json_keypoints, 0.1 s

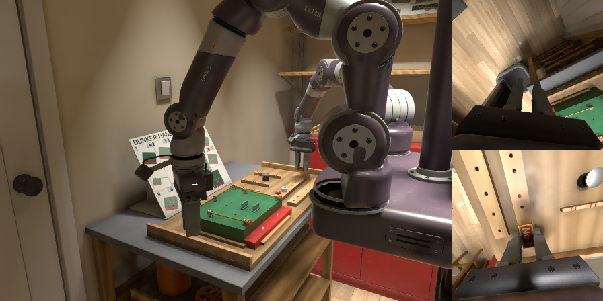R 413 -554 75, 0 0 -100, 100 0 0, 27. L 345 271 181, 0 0 -100, 76 -64 0, 22. Base. Camera -58 747 494, 53 -81 -24, -84 -54 -3
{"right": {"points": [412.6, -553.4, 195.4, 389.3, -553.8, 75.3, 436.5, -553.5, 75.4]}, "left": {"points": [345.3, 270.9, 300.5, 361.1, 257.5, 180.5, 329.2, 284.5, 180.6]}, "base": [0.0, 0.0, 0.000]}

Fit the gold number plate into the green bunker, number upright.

{"right": {"points": [420.2, -507.9, 206.4, 410.3, -507.7, 86.4, 430.3, -507.6, 86.4]}, "left": {"points": [345.5, 271.4, 300.4, 361.3, 257.9, 180.4, 329.4, 284.9, 180.4]}}
